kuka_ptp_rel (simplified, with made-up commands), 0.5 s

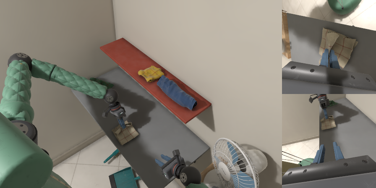R joints 63 47 -86 122 -84 33 -36, 581 37 156, -6 84 -53, 100 7 0, 28. L joints 72 80 -100 120 99 -48 33, 561 369 68, 3 -50 -86, -5 86 -50, 7. Torso joints 748. Base. Camera 208 -330 1164, 39 57 -72, 82 -57 0

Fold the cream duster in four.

R: PTP_REL {A1 -0.02, A2 0.02, A3 0.02, A4 0.00, A5 0.05, A6 0.00, A7 -0.06}
L: PTP_REL {A1 -4.38, A2 0.97, A3 0.60, A4 -4.93, A5 13.27, A6 4.15, A7 -15.91}
L: GRIP(5.1)
